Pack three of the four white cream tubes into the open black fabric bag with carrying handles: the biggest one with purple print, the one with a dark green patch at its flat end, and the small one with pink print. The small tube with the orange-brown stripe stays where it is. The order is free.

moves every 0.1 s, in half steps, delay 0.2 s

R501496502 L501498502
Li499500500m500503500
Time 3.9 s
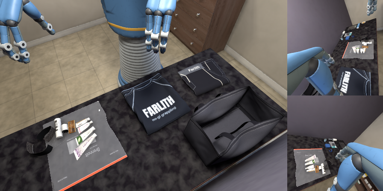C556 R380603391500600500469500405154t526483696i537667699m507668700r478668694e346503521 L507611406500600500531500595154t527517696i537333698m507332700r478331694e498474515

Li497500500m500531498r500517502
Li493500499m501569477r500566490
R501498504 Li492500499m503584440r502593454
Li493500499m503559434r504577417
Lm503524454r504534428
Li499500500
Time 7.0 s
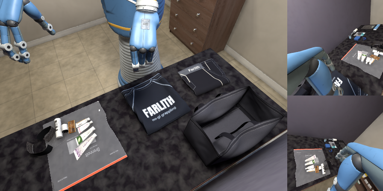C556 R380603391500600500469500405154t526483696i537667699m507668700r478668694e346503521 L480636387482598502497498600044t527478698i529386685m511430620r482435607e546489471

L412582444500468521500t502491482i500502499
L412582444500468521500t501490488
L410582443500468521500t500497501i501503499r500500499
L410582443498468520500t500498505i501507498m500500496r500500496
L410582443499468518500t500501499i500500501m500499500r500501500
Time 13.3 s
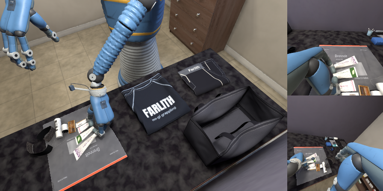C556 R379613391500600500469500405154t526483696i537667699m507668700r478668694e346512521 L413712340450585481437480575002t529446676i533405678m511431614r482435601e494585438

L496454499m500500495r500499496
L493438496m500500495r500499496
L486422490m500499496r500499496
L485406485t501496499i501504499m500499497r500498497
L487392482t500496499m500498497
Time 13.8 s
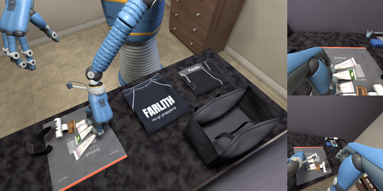C556 R379613391500600500469500405154t526483696i537667699m507668700r478668694e346512521 L412706339450585481437480575003t530446676i532405678m511430606r481434594e495581438

L511390484t500495498i501505498r500498498
L548402493i501506497
L587422502t501494498
L609436510t501493497i501507496
L617446512t501492497i501508496
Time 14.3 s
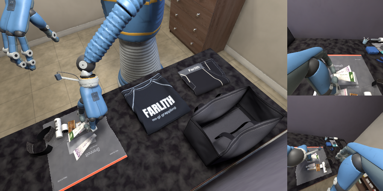C556 R379613391500600500469500405154t526483696i537667699m507668700r478668694e346512521 L412686335451585481437481575003t529446676i533405679m511428602r481431590e499569438

L617450514e585442495
L604456513
L590462513m500500499
L564474510
L538486507
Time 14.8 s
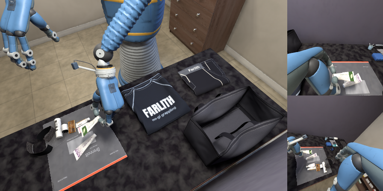C556 R380613391500600500469500405154t526483696i537667699m507668700r478668694e345513521 L435674337450584480437481576003t529446676i532405679m511428602r481431590e518550437

hold
hold
Lt501494498i501506498
Lt501496499i501503499
Lm500500501
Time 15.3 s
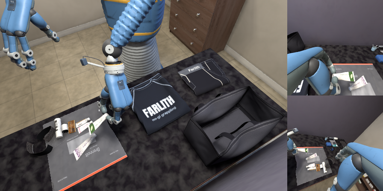C556 R380613391500600500469500405154t526483696i537667699m507668700r478668694e346513521 L443671338450585481437480575003t529446676i532405679m511428601r481431590e525546438

Lr500500501
Li500504498
L503494503
L522488502502496499500
L546476499505492497500
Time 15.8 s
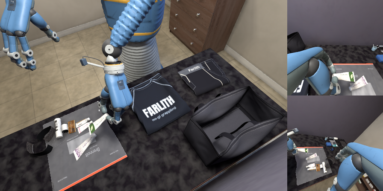C556 R380613391500600500469500405154t526483696i537667699m507668700r478668694e346513521 L443671338450585481437480575003t530446676i533405679m511428602r481431591e525546438

L576464495508488494500
L600454491512486493500
L613448489515486492500t501495498i501505497
L622444489515484492500t501494497i501506497r500500499
R501496502 L622444489515484492500t501493497i502507497
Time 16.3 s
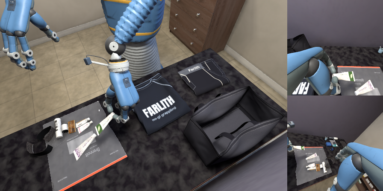C556 R379613391500600500469500405154t526483696i537667699m507668700r478668694e345513521 L454666337454587482432479571003t530446676i532405679m511428602r481431591e531542439

L624444489515482492500
L624444489517482490500t500492497i501508496m500500499
L624442489517482490500t501491497i501509496
L622444489515484490500
L622442487515484490500
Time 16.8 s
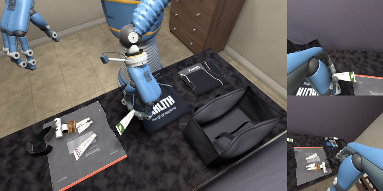C556 R380613391500600500469500405154t526483696i537667699m507668700r478668694e345513521 L480656334461591486423476559003t530446676i533405679m511428602r481431590e547537441

L622444489515484490500
L624444489515482490500
L624448489515482490500
L626452488515482490500e503520490
L629460487513482489500e498526487
